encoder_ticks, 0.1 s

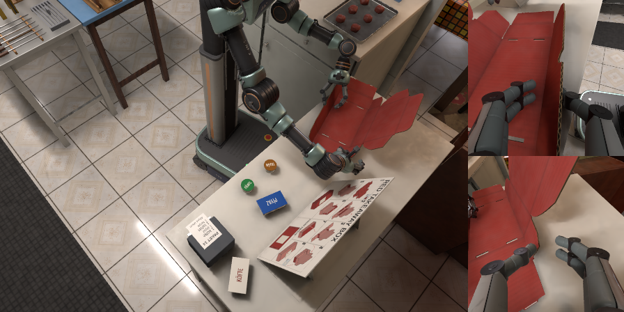R joints 33 11 43 64 -72 -1, 626 -177 908, 28 74 -61, 93 -37 -3, 29, tips 0 -24 145, 12 23 146, -12 23 146. L joints -5 -4 90 43 -74 -3, 435 54 862, 21 -69 -69, -98 -16 -15, 32, tips 0 25 145, 12 -24 146, -12 -24 146. Torso joints 852. Base. Camera 587 -953 2024, -27 41 -87, 83 56 1
2422,2177,2536,2777,1224,2032,29,0,-24,145,12,23,146,-12,23,146,1993,2008,3071,2533,1204,2011,32,0,25,145,12,-24,146,-12,-24,146,852,0,0,2048

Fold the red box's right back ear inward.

2495,2166,2415,2680,1203,1880,30,0,-24,145,12,23,146,-12,23,146,2003,2009,3045,2530,1203,2011,37,0,25,145,12,-24,146,-12,-34,150,851,0,0,2048
